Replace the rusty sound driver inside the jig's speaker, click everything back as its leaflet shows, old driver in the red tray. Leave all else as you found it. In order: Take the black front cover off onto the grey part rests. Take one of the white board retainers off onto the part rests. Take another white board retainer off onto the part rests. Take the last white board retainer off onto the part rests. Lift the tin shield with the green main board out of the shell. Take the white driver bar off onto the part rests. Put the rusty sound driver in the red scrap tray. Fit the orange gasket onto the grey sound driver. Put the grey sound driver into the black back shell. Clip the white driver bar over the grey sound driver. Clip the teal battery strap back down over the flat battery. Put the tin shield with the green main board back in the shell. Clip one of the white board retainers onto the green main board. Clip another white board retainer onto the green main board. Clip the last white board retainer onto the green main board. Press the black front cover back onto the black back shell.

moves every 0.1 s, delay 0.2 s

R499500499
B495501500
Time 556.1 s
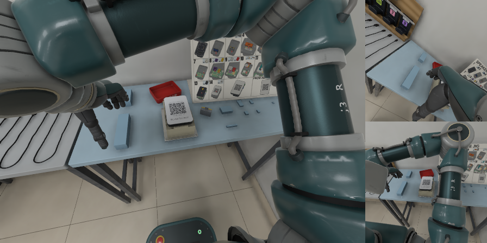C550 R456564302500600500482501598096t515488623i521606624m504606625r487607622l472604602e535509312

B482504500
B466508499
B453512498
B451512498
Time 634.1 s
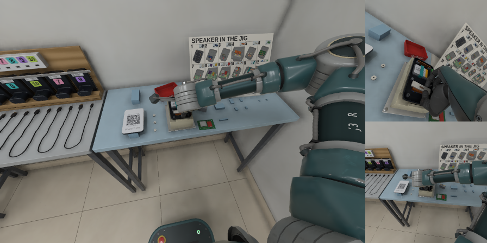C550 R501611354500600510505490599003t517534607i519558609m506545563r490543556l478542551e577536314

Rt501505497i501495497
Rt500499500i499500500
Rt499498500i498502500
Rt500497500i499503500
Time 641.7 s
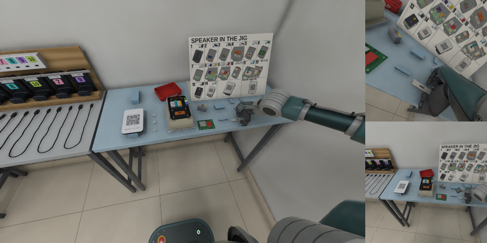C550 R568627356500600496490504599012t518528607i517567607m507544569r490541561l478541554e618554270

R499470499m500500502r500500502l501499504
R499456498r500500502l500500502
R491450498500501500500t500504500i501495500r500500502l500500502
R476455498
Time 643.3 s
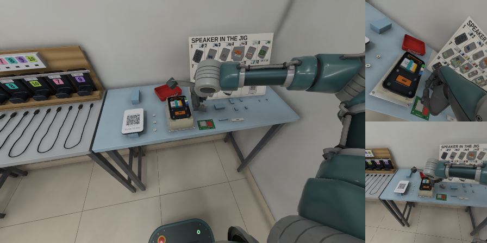C550 R509604354500600493495507600000t518537605i519556606m507543574r490541565l479539559e591536305

R484510498
hold
R498500499
R499499499
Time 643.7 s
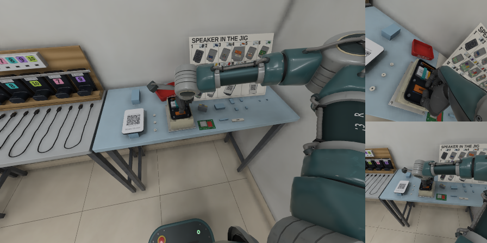C550 R498607353500600493496507600000t517535607i518558607m507543575r490541566l479539559e578535313

hold
hold
R499508500
R499515500500501500500
R499517500
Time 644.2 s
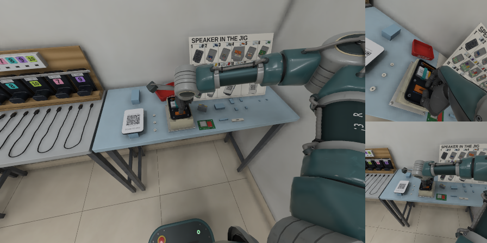C550 R498607353500600493496507600000t517535607i518558607m507543575r490541566l479539559e578535313

R499511499
R499505499
hold
Ri499502502
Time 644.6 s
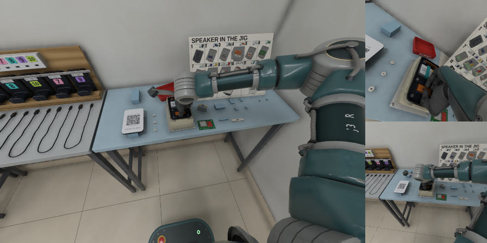C550 R497612354500600493496507600000t517535607i519557607m507543575r490541566l479539559e577538314

Rt500503500i500499502
Rt500505500i500497501
Ri500496501
Rt500504500i500496500
Rt501501499i501498499m500500499
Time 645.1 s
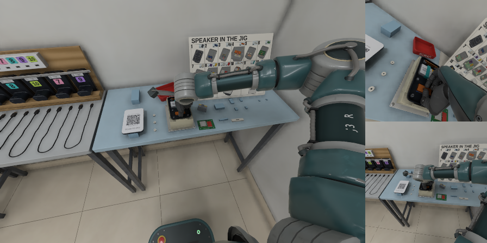C550 R497612354500600494497506600000t517538607i519555608m507543575r490541566l479539559e577539315

R499497498t501503497i501497497m500500498r500500498l500500499
R499491498t501505497i501496497m500500497l500500498
R499482498r500500497
R499477498i500495498m500500497l501501498e504487495
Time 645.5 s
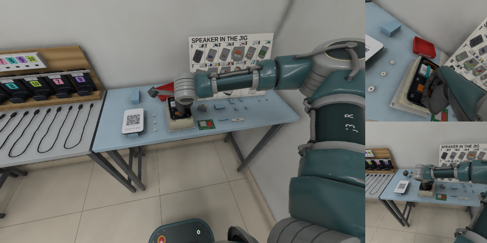C550 R497612354500600493497507600000t518539606i519553607m507543573r490541565l478539559e577538314

R500474498t501505497m500500497r500500497l501501498
R500476499t501506497i501494497m500500497r500500497l501501498
R499484499m500500497l500500498
R499493499m500500497r500500497l500500498
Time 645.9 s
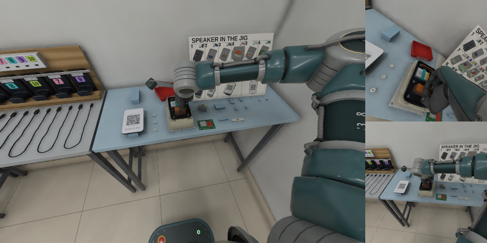C550 R498603353500600493497507600000t517539606i519553608m507544570r490541562l479540556e578534313

Rm500500497l500500498
hold
Rm500500497r500501498l500501498
hold
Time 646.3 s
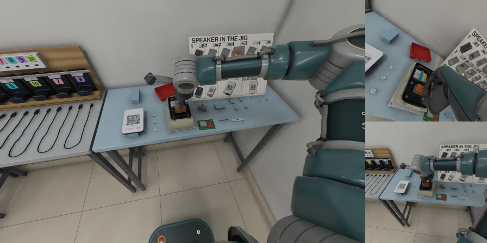C550 R497600354500600493497507600000t517539606i519553608m507544566r490540559l478540554e578532312

hold
R498492502i501494496m500501499r500501498l500501498
R497486507500499500500
R493487521500496501500
R489494535500492501500e490503506
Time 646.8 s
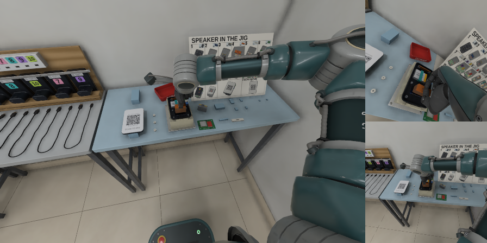C550 R497600354500600493497507600000t517539606i519553608m507544564r490541557l478541552e578532312

R485499546500490501500e483506510
R484499551501490501500t501508495i502492495r500501500e479508512
R484499552501490502500t501509495i502491495e476510513
R484498551500490502500t501511494i502490493
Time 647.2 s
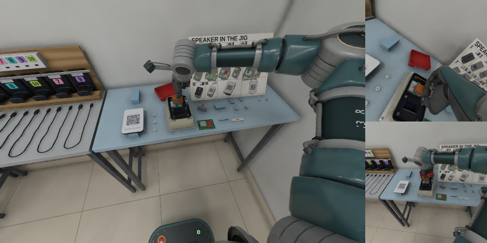C550 R494596366500600492488508599000t517539606i519553608m507545563r490542556l478542551e574532314

R484498551500490502500t501512493i500489493
R484501551501490501500t502513492i500488491
R486509547501489502500t503514492
R488519540501489502500
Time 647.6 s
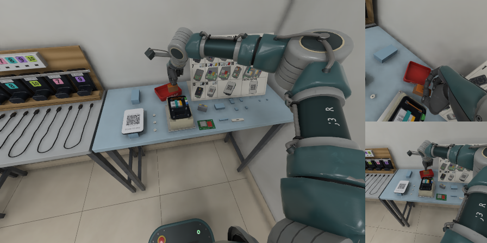C550 R488596387499600491474508596000t516540606i520553608m507545563r490543556l478542551e563537320

R492532524501491502500
R496541509501494501500e488524504
R499538500501497500500e496520502
R501527499t504513492i502488491e498516501
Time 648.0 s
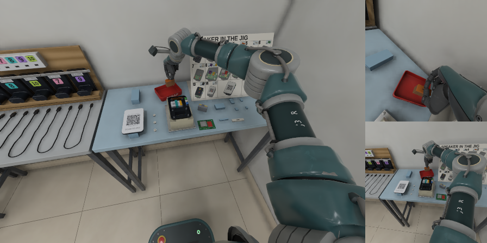C550 R483603403498600491460508591000t516540607i520553608m507545563r490543556l478542551e550547324

R499517498t503509495i501492494m500501499e497510501
R499512498t503506497i501494496e498507500
hold
hold
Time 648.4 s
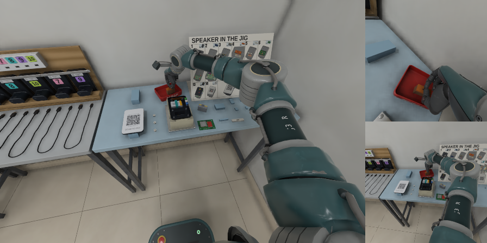C550 R483616403498600491458507590000t516540607i519553608m507545563r490543556l478542551e549553324

R500499499t502507496
hold
hold
Rt501503498i500497498
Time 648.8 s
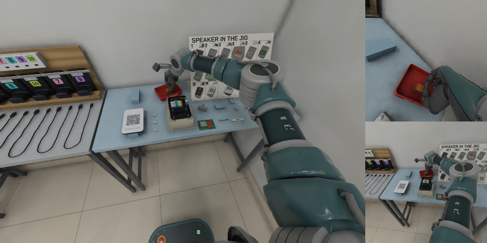C550 R483617403498600492458507590000t517539607i520552608m507546562r490543556l478542551e549554324

Rt500500501i500499500
Rt500499500i500501500
Rt500498500i500502500
Rt500496500i500505500m500499502r500499501l500499501
Rt500497500i499505500m500499505r500498503
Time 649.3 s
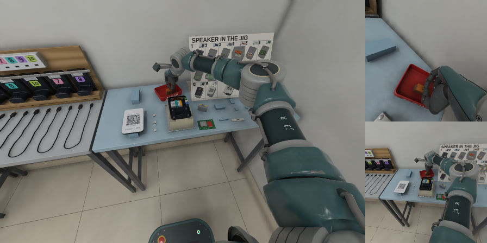C550 R483617403498600491458507590000t517539607i520553608m507546562r490543556l478542551e549554324

Rm500499505r500497503
Ri499502500m500499506r500498503l501499505
R500495498502499500500t500496500i498504500m499499505r500500505l501500504
R501486498506498499500t500491500i498509500m499499505r500500504l501499503
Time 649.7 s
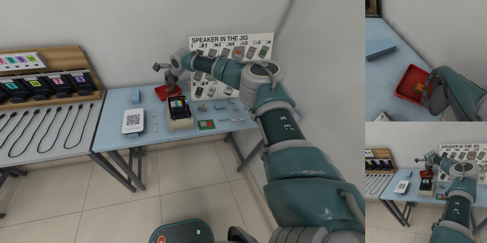C550 R483617403498600491458507590000t517536607i520558608m507544566r490541558l478541551e549554324

R503483499508497499500t500491500m500500504l501498503
R502489498507497499500m500500502r500500502l501498503
R501499498504498500500m500500502r500500502
Rr500500502
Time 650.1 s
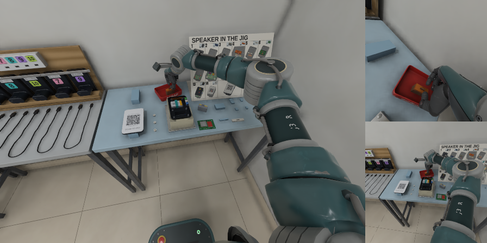C550 R483613404499600498456501590011t517529607i518565608m506543572r490540563l479540556e552551324

R499500499501500500500r500500502l500500501
R499499499
hold
Rl500501501
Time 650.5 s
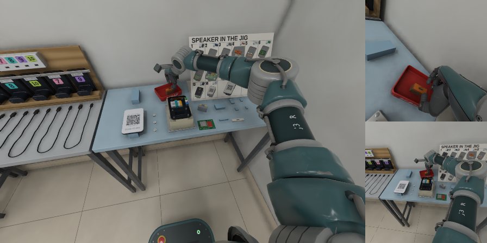C550 R484613404499600501454498589014t517526607i517567608m506543574r490540565l479538558e554551323

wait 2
R499508499
R498515500
R498517500
R499511500500499500500
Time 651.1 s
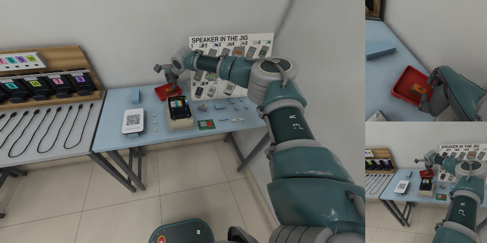C550 R484613404499600502454498589014t517526607i517567608m506543574r490540566l479539560e554551324

R500505499
hold
hold
Rt500503500i500497500
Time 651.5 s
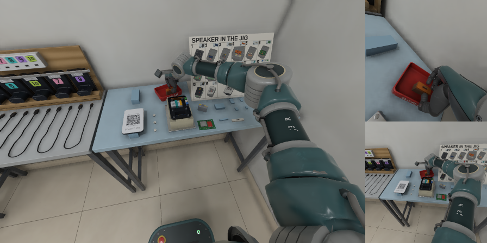C550 R484619404499600501453498588014t517526607i517567608m506543574r490540566l479539560e553555324

Rt500506500i500495500
Ri500495500
Ri501494500
Rt500501499i501494499
Rt500501499i501494499
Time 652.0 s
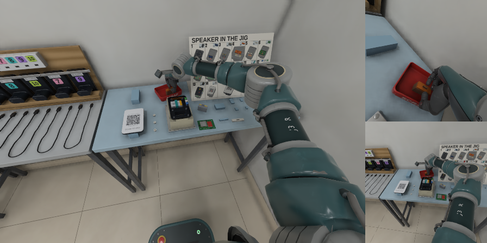C550 R484619404499600502453498588007t517531607i518563608m506543574r490540566l479539560e553555324

Rt500498499i500499499
Rt501502498i501497498m500500498r500500498l500500498
Rm500500497r500500497
R499496498t501504499i501496499m500500497l500500497
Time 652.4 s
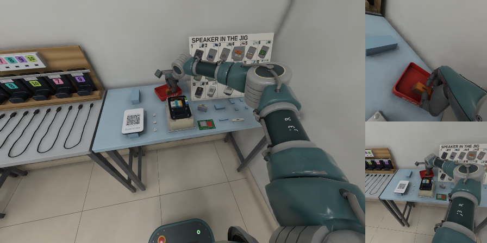C550 R484619404499600502453498589006t517531607i518559608m506543574r490540566l479539560e553555324

R499492498t500504498i500495498m500500497r500500497
R499488499t500505498i501494498m500500497l501500498
R500488499t500506498i501493497m500500497r500500497l501501498
R500491499t500506497i501492496m500500497l501501498e498493500
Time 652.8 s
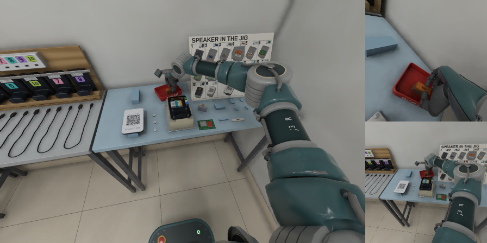C550 R484618404499600502453498588005t518532606i519559608m506543571r491540563l479539557e553554324

Rt500507497i501491496m500500497r499501497l500500498e497496501
Rt500508496m500500497l500500498
R499500498
Rt500509495i502491495m500501498r500501498l500501498
